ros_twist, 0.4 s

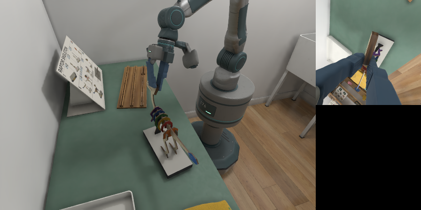R 605 71 245, 41 25 -88, -91 14 -39, 11. Camera 923 532 649, -43 -61 -66, -82 57 0

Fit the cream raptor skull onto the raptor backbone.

twist: {linear: {x: 0.003, y: 0.000, z: -0.004}, angular: {x: 0.00, y: 0.00, z: 0.00}}
gripper: {position: 0.000}
